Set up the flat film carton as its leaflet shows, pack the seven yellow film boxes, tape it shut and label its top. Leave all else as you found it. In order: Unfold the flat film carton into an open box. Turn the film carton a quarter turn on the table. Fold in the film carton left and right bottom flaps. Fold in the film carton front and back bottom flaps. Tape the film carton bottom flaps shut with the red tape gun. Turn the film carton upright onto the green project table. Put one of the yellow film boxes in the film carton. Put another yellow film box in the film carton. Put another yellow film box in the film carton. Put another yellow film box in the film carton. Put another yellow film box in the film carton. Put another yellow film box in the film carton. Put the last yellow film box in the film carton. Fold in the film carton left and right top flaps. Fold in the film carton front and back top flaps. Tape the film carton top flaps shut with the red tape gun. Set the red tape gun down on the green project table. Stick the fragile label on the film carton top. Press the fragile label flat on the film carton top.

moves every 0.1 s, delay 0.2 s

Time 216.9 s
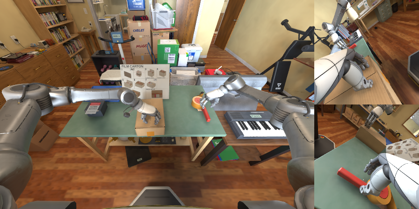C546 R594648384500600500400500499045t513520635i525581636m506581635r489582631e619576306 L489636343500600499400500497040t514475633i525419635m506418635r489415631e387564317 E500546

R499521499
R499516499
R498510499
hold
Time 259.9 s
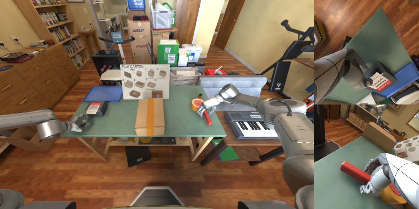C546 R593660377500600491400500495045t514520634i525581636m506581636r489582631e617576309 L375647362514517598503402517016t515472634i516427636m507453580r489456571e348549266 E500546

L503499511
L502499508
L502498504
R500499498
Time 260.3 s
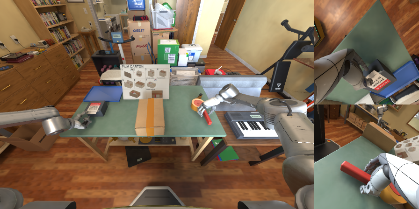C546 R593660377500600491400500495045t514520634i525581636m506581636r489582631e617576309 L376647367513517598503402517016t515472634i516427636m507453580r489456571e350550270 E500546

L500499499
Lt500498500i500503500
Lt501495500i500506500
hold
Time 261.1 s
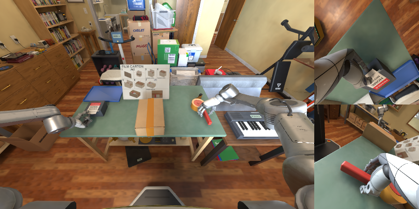C546 R593660377500600491400500495045t514520634i525581636m506581636r489582631e617576309 L376647368513517598503402517007t516467634i517434635m507453580r489456571e350550270 E500546

Lt500496500i500504500
Lt501496500i501505500
Lt501496500
Lt501496500i501505500
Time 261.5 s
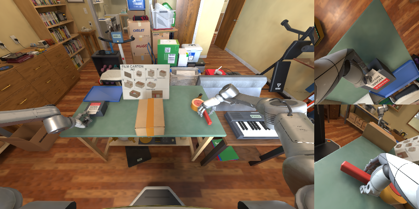C546 R593660377500600491400500495045t514520634i525581636m506581636r489582631e617576309 L376647368513517598503402517000t516463634i517439635m507453580r489456571e350550270 E500546

hold
Lt501497501
Lt501496501i500501500
Lt501495498i501506498m500500499r500500499
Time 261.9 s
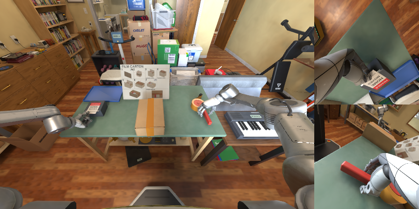C546 R593660377500600491400500495045t514520634i525581636m506581636r489582631e617576309 L376647368513517598503402517000t517459634i518444636m507453580r489456571e350550270 E500546

Lt501489495i502514495m500500497r500500497
Lt501485493i503519492m500500496
Lt502484494r500500497
R500494498 L501496497t502483494m500500497r500500497
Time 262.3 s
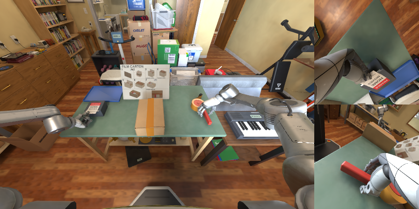C546 R593660377500600491400500495045t514520634i525581636m506581636r489582631e617576309 L376647368513517598503402517000t517458634i518445635m507453578r489456569e350550270 E500546

R500486498 L500493495t502483493m500500497r500500497
R500476499 L501487491t502483493m500500497r500499497
R500468498 L501480488t502483494m500500497r500499497
R495464499 L501474485t502484494m500500497r500499497
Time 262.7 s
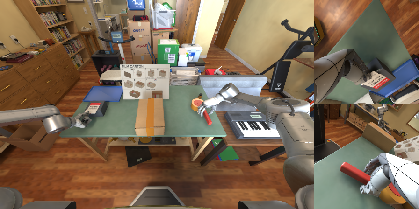C546 R593657376500600491400500495045t514520634i525581636m506581636r489582631e619573307 L376646367513518598503402517000t517457634i520446635m507453574r489456566e349548268 E500546

R488466499500500500500t500502500i500498500m500497500r500499500 L501470482t502484494m500500497r500499497
R474470501501500500500t501505500i500494500m500494500r500495500 L502467476t502483494m500500497e497472478
R461474501501500499500t501508500i500491500m500491500r500492500 L503465471t502483494m500499497r500499498e498471474
R452476502502501499500t502510500i500490500m500490500r500490500 L510469470t502483494
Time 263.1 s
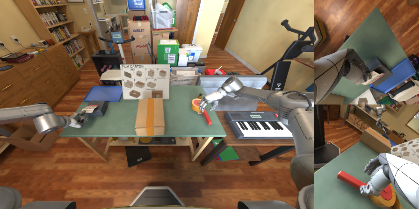C546 R589643377501600491400500495042t514521634i525580636m506580636r489582631e623563307 L376635361513518598503402517000t517457634i520446635m507453570r489455562e347538260 E500546

R447478502502501499500t502510501i500490500m500489500r500489500 L520475473t502484494m500499499r500499499
R445479502502501499500t501509501i500494500m500494500r500490500 L534484484499501499500
R445480502t501503500i500495500m500495500r500496500 L546492495498501500500
R446479503502501500500t501503500i500497500r500497500 L555497503498500500500
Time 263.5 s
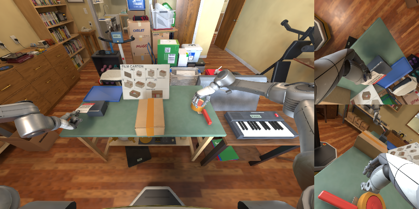C546 R569634378503600494400503496018t516533635i525568636m506567636r489569631e620557311 L381623350513518598503402517000t517457634i520446635m507452568r489454560e347531252 E500546

R446480503502501500500t501505498i500496499m500497499 L558499506498500500500e506519539
R446479502502501499500t500502500i500499500m500499500 L559499506
R445479501502500499500 L559498506498501500500
R446478501503500499500m500501500 L558498505
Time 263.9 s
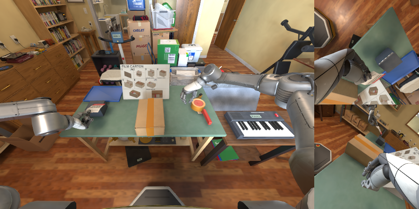C546 R547625380504600496400504497009t517538634i525563635m506563635r489565631e612551317 L403622351514521597503402521000t517457634i520446635m507452568r489453560e349537265 E500546

R446479502503501499500e467485519 L558499505498500500500e521524552
R446483503e463488519 L559499505498500500500e527523555
R446488503 L559498506498500500500e532523554
R447495504501500500500 L559499506498500500500e535525552
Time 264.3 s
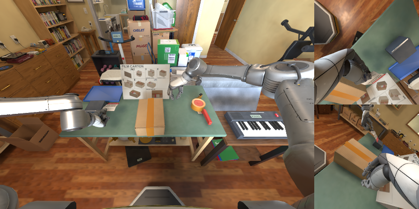C546 R524617381507600499400507499010t516537635i525564636m506564635r489564631e599545325 L427622354514523596503403523000t517457634i520446635m507452568r489453560e357547285 E500546

R451500504 L559499506498500500500e538524550
R462502503 L559499505498501499500e544520547
R475502502 L558499504498501499500e547518543
R489500501 L552500503497500500500e543516536
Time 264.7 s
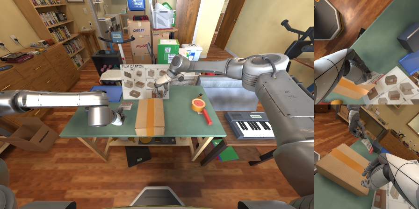C546 R503616383507600499400507499010t516537635i525564636m506564635r489564631e583545330 L451622356515527595503404526000t517457634i520446635m507452568r489453560e373556305 E500546

L544502501496500500500e538513528
R501499498 L529504499496500500500
L516504498496500500500t503483494i501515494
hold
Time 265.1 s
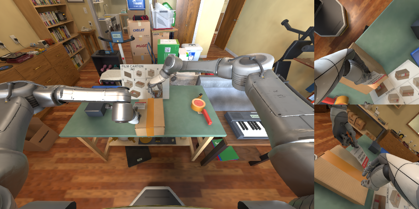C546 R498617384507600500400507499010t516537635i525564636m506564635r489564631e580546331 L471623357515531594503405531000t517457634i520446635m507452568r489453560e388561317 E500546

L501500498
hold
hold
hold
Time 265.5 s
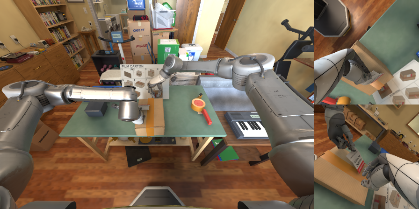C546 R498616384507600500400507499010t516537635i525564636m506564635r489564631e581546331 L473625357515534593503406534000t517457634i518446635m507452568r489453560e389562318 E500546

hold
R492502496 L500502499
R483506494 L500506499499500500500
R471511490 L500510499498500500500
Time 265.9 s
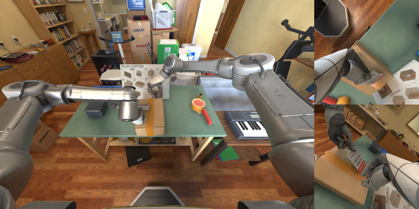C546 R498617384507600500400507499010t516537635i525564636m506564635r489564631e580546331 L473625357515534593503406534000t517457634i518446635m507452568r489453560e389562318 E500546

R463513488 L500512500498500500500
R460515487 L500511499498500500500
R464516488 L500508499
R475521491 L501504499
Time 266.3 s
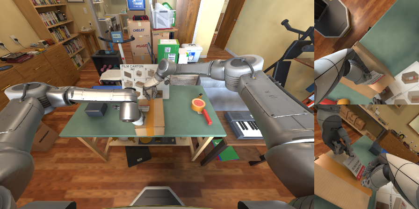C546 R485622380507600499400507499010t516537635i525564636m506564635r489564631e570549333 L473629357515536592503407536000t517457634i518446635m507452568r489453560e389565317 E500546

R486524494 L501501499
R495524497
R500521498
R501516499
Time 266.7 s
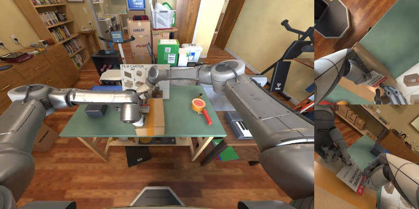C546 R476631378507600499400507499010t516537635i525564636m506564635r489564631e563555333 L473631357515537592503407537000t517457634i518446635m507452568r489453560e390566317 E500546

R501512498
R501506498
R502506499
Rm501500500
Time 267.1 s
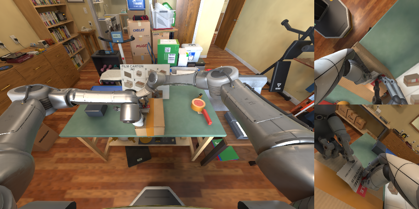C546 R475636378506600500400506499009t516537635i525562635m506563635r489564631e562558333 L473631357515537592503407537000t517457634i518446635m507452568r489453560e390566318 E500546

Ri500503501 Lt503487495i502511496
Ri500504501 Lt501495499i501504499
Ri501504501m500501501 Lt500501500i500499500
Rt500500499i501505501
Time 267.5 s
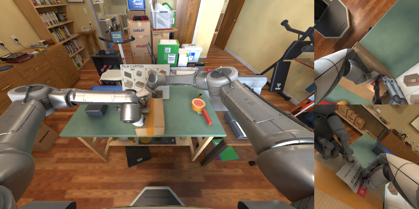C546 R475636378506600500400506499009t516537635i524561635m507563635r489564631e562559333 L473631358515537592503407537000t517457634i519446635m507452568r489453560e390566318 E500546

Li499499500
Ri501505502m500502501 Lt500500499i499497501
Ri501506502 Lt500501499i499495501
Rt500502500i500503501m500501501 Lt499506499i498488501m500501504r500501503
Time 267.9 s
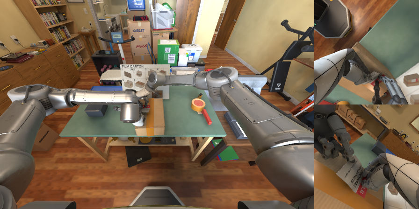C546 R475636378506600500400506499009t516537634i525562634m507563635r489564631e562559333 L473631358515537592503407537000t517460635i518447635m507452568r489453560e390566318 E500546

Rt500507499i499500500m500499500 Lt498509500i498483499m500501507r500501506
Rt501511497i499497499m500498499 Lt498510500i497476498m500502508r500501506
Rt500498501i501503502m500502501 Lt499506500i498480497m500502505r500501506
Ri501504502 Lt500501500m500501504r500501505
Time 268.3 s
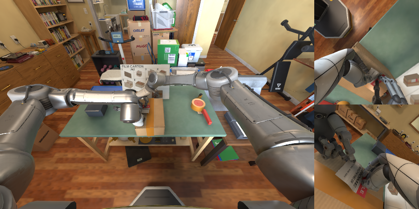C546 R475636378506600500400506499004t517541633i524561634m507562634r489564631e562559333 L473631358515537592503407537008t516467634i517434635m507453573r489455564e390566318 E500546

Ri501505502m500504502 Li499495499r500502504
R504505499i501506502 Lt500498501i499497501
Ri501506502 Li499498502m500499502
Ri501506502m500503502 Lt500499500i499499502
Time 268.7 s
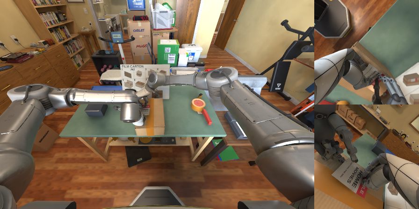C546 R475636378506600500400506499007t516538634i524561634m507563635r489564631e562559333 L473631358515537592503407537015t515470634i516423633m507454578r489456571e390566318 E500546

Rt500499500i501507502 Li500501502
Li500503501
Li500504501
Rt500499500i502508503 Li500505500
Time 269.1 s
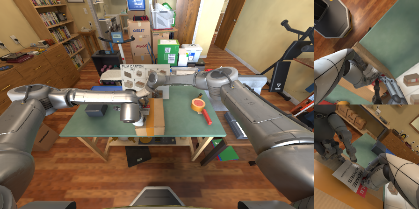C546 R475636378506600500400506499008t516538634i524561635m507563635r489564631e562559333 L473631358515537592503407537014t515469634i516423636m507454580r489457571e390566318 E500546

Li500505500
hold
Ri501509502 Li501503499
Li500502499
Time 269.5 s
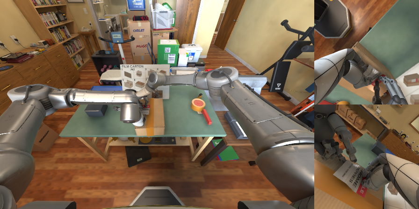C546 R475636378506600500400506499010t516537634i525562635m507564635r489564631e562559333 L473631358515537592503407537011t515468634i516429636m507453580r489457571e389566318 E500546

Li500502500
Ri502509502 Li500501500
Ri502510502
hold
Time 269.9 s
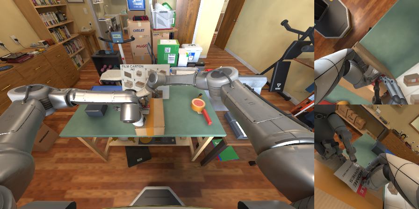C546 R475636378506600500400506499010t516537634i525562635m506564635r489564631e562559333 L473631358515537592503407537010t515468634i516431636m507453580r489457571e389566318 E500546

hold
Ri501510503 Li500499500
L500500500
hold
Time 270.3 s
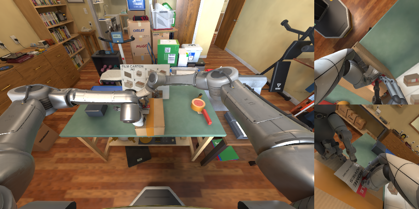C546 R475636378506600500400506499010t516537634i525563635m506564635r489564631e562559333 L473631358515537592503407537010t515468634i517432635m507453580r489457571e389566318 E500546

Li499499500
hold
hold
L501499496
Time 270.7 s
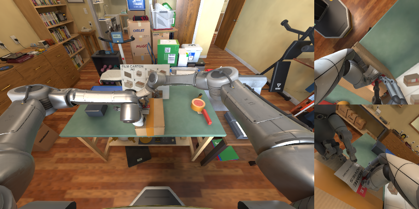C546 R475636378506600500400506499011t516537634i525563635m506564635r489564631e562559334 L473631358515537592503407537010t515468634i516431635m507453580r489457571e389566318 E500546

Ri502510503 L501499491
Rm500501501 L501499487
L501498482
L500496478e499498500
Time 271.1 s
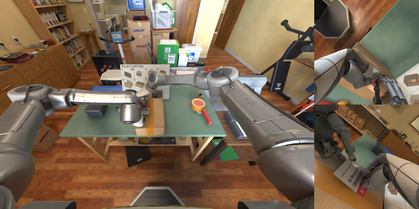C546 R475636378506600500400506499010t516537634i525563635m506564635r489564631e562558333 L473631356515536592503407536011t515468634i516429636m507453580r489457571e389566318 E500546

Ri501511502 L497494477i500503499
L489489482499499500500
R502506500i500510502 L481485489498499500500t500502500i500498500
R501501500i500509502 L468480497496500500500t499505500i500494500
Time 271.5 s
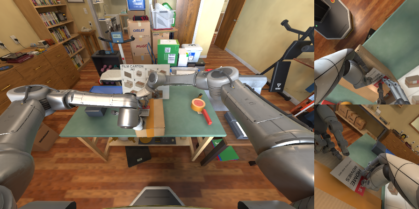C546 R475636378506600500400506499011t516537634i525565636m506565636r489564631e562559334 L472629349515536592503407536010t515468634i516430635m507453580r489457571e387565317 E500546

R502495499 L458478505494500500500t499509500i500491500
R501490492i500507502m500499500 L452476510492500500500t498510500i500489500e457462465
R501487484i500501500m500499499 L450475512491500500500t498511500i500489500e462462462
R501490478i500493498m500499499 L450474511491500500500t498511500i500489500e466465460
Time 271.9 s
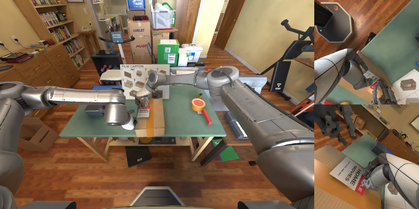C546 R476635377507600500400507499015t516537634i525572637m506565636r489564631e564556333 L458622348515543589502410543021t514475634i516423635m507453580r489457571e372553305 E500546

R502497477i500492498 L451475511492500500500t498511500i500489500e470471460
R502509484i500494499 L458480511493500500500t498511499i500489500e479480468
R502514494 L467484510495500500500t499510499i500491500
R501514499 L481491506497500500500i500494500
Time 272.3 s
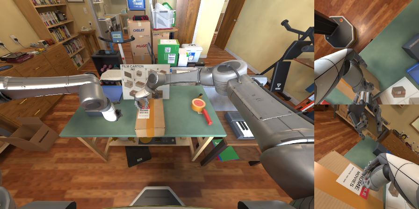C546 R476633370507600500400507499012t516537634i525566636m506564635r489564631e568552333 L437612353515553583502416554041t512489634i516409635m507453580r489457571e360540290 E500546

R501508500
R503505499i500501500
R503502499
R503494497
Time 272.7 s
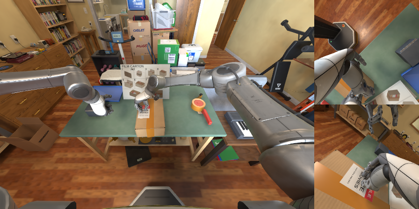C546 R475636369506600500400506499010t516537634i525562635m506564635r489564631e567555334 L431609355515557581502418557053t511497633i516401635m507453580r489457571e359538287 E500546

R502487493
R501485483
R501491474
R502501477
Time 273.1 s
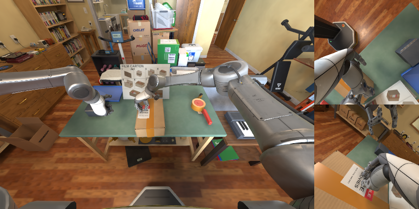C546 R476633367507600500400507499011t516537634i525564635m506564635r489564631e569550333 L431609355515557581502418557053t511497633i516401635m507453580r489457571e358538286 E500546

R502508486
R501514494
R501514498
R501509499
